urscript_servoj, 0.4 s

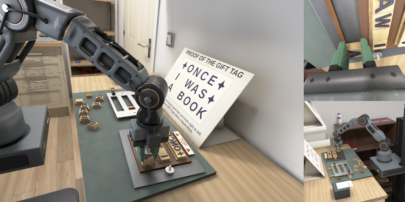R joints 36 34 89 0 56 -120, 472 -295 57, 0 -1 -100, 100 -9 0, 27. Torso joints 458. Base. Camera 303 -653 421, 38 81 -45, 92 -39 8
servoj([0.6196, 0.5966, 1.5608, -0.0042, 0.9797, -2.1017])
rq_move(182)
set_torso([0.458])
set_base([0.000, 0.000, 0.0000])

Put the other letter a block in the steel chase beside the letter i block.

servoj([0.6199, 0.6174, 1.5723, -0.0041, 0.9449, -2.1023])
rq_move(141)
set_base([0.000, 0.000, -0.0002])
